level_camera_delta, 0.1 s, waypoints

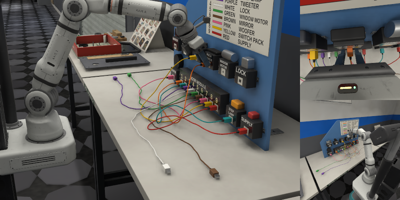R 212 379 1466, 50 85 16, 31 0 -95, 30. Base. Camera 604, 0 34 94, 100 1 0

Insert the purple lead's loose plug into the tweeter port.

R498498499500500500501 B500500500
